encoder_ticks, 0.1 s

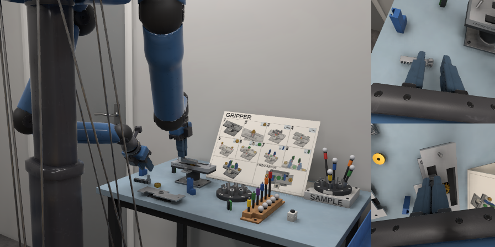R joints -45 29 69 -4 -91 120, 490 167 123, 15 4 -99, 96 25 16, 6. L joints -15 -34 117 -33 -49 -130, 362 234 77, 66 25 -71, 35 -94 0, 29. Torso joints 817. Base. Camera -596 -1072 549, 65 73 -18, 75 -66 1
1538,2382,2835,1998,1018,3413,6,1874,1662,3382,1673,1487,566,29,817,0,0,2048

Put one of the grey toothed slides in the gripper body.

1539,2383,2832,1997,1020,3412,0,1874,1662,3381,1673,1487,566,29,817,0,0,2048
